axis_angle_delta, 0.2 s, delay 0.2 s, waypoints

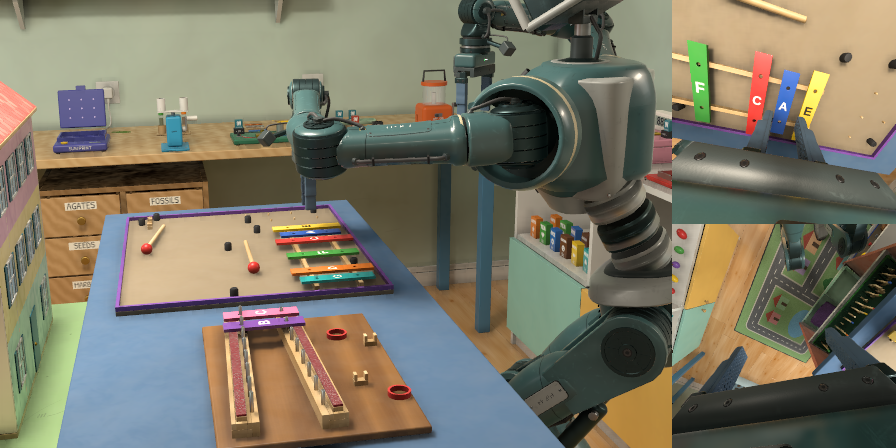R 339 -241 228, 0 0 -100, 0 100 0, 110. L 505 158 86, 0 0 -100, 70 -71 1, 31. Base. Camera -480 1554 505, 53 -80 -26, -84 -55 -2

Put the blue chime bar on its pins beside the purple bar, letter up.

right position: 0.0 0.0 0.0
left position: -0.1 0.0 -5.1; rotation: -0.05 0.05 -1.00 0.5; gripper: 3.4
base: 0.0 0.0 0.0
